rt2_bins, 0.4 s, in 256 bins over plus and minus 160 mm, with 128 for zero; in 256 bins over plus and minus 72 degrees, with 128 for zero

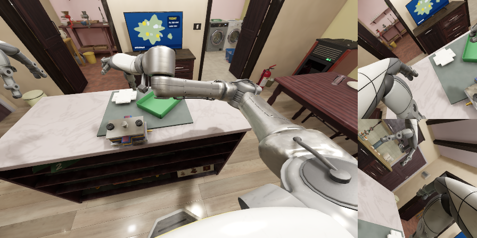R 635 58 324, 54 32 -78, 41 71 57, 104, tips 9 -10 133, 26 112 135, 6 113 135, -11 43 71. L 602 305 373, 0 0 -100, -100 0 0, 104, tips 9 10 133, 26 -112 135, 7 -113 135, -11 -44 71. Base. Head -19 46. Camera 133 -24 562, 66 -22 -72, -32 -95 0

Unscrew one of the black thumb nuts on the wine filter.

0 101 120 82 115 157 105 0 128 128 128 128 128 128 128 128 128 128 128 128 128 128 128 128 128 128 0 128 128 128 128 128 128 128 128 128 128 128 128 128 128 128 128 128
